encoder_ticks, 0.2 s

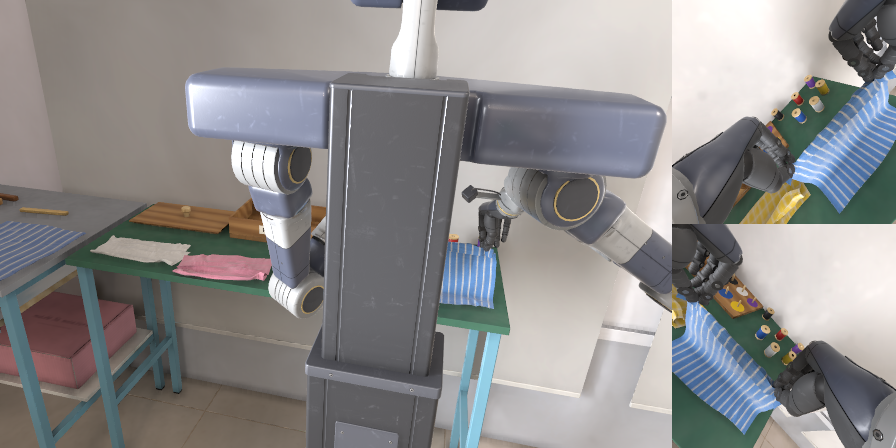R joints 68 57 -91 122 35 -72 36, 453 -176 146, 9 0 -100, 96 25 9, 0, tips 14 37 123, 20 46 124, 4 45 125, -13 47 122, -28 49 109. L joints -16 21 -18 112 -8 -92 16, 456 13 147, 9 0 -100, -96 26 -9, 0, tips 15 -35 123, 22 -46 124, 5 -45 124, -13 -47 122, -27 -48 110. Torso joints 596. Base. Camera -630 -47 631, 90 19 -40, 22 -97 4
2818,2692,1010,3435,2446,1231,2452,0,14,37,123,20,46,124,4,45,125,-13,47,122,-28,49,109,1862,2285,1848,3326,1957,998,2232,0,15,-35,123,22,-46,124,5,-45,124,-13,-47,122,-27,-48,110,596,0,0,2048

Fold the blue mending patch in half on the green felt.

2791,2688,1014,3377,2454,1251,2436,0,17,50,118,20,37,120,5,42,123,-13,48,122,-27,49,109,1873,2290,1858,3275,1975,1038,2223,0,16,-50,118,20,-37,120,5,-42,123,-13,-47,122,-27,-48,110,596,0,0,2048
